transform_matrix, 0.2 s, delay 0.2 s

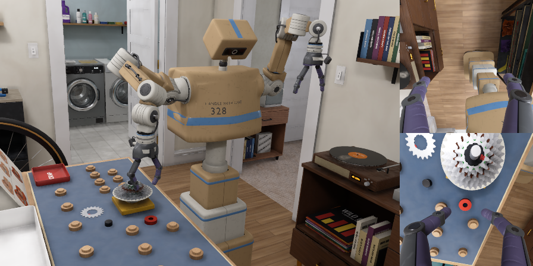R 364 -511 997, 1 0 -100, -20 98 0, 53, tips 0 -35 146, 0 34 147. L 360 192 1274, 0 0 -100, 0 -100 0, 126, tips 0 75 146, 0 -74 147. Base. Camera 1430 -945 1540, -82 49 -30, 50 87 5
right matrix: -0.979 -0.203 0.008 0.364 -0.203 0.979 -0.001 -0.511 -0.007 -0.003 -1.000 0.997; gripper: 0.053; thumb: 0.000 -0.035 0.146; index: 0.000 0.034 0.147
left matrix: 1.000 0.001 0.000 0.360 0.001 -1.000 0.000 0.192 0.000 0.000 -1.000 1.274; gripper: 0.126; thumb: 0.000 0.075 0.146; index: 0.000 -0.074 0.147
base: 0.000 0.000 0.000

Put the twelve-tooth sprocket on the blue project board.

right matrix: -0.913 0.408 0.002 0.310 0.408 0.913 -0.001 -0.517 -0.002 0.000 -1.000 1.018; gripper: 0.054; thumb: 0.000 -0.036 0.146; index: 0.000 0.035 0.147
left matrix: 1.000 0.001 0.001 0.361 0.001 -1.000 -0.001 0.193 0.001 0.001 -1.000 1.274
